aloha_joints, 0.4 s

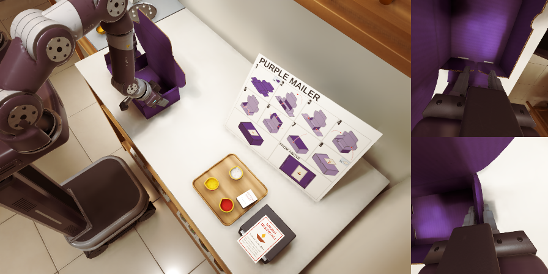R joints -13 60 15 117 6 -43 7, 442 -116 48, 50 5 -86, 2 -100 -4, 20. L joints -12 43 32 85 2 22 -81, 433 109 81, -5 -1 -100, -100 0 5, 44. Torso joints 804. Base. Camera 167 -734 917, 30 39 -87, 78 -62 -1
[-0.202, 0.754, 0.565, 1.492, 0.042, 0.381, -1.408, 0.47, -0.227, 1.052, 0.263, 2.046, 0.100, -0.747, 0.130, 0.21, 0.804, 0.000, 0.000, 0.000]

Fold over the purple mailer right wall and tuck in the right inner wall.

[-0.201, 0.773, 0.561, 1.477, 0.045, 0.397, -1.411, 0.47, -0.328, 1.115, 0.304, 2.018, 0.357, -0.934, -0.014, 0.13, 0.804, 0.000, 0.000, 0.000]
